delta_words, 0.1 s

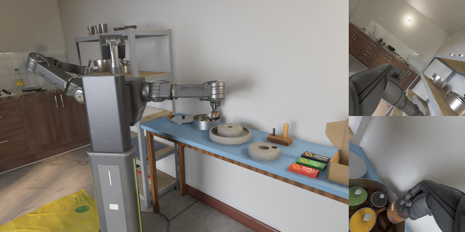R 261 445 1614, 8 97 23, 35 -24 90, 1, tips 13 32 103, 20 41 105, 5 50 105, -8 36 47, -19 35 43. L -625 133 1721, 21 15 97, 97 6 -22, 81, tips 13 10 103, 18 -89 104, 3 -89 105, -11 -90 102, -24 -88 86. Base. Camera 556, -1 28 96, 100 5 0

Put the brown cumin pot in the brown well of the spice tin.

R left 2 down 36 tipnear 4 ccw 1 tipleft 2 close 1t500507497i500500501m500492497r500500500l501499501 L right 0 B500500500
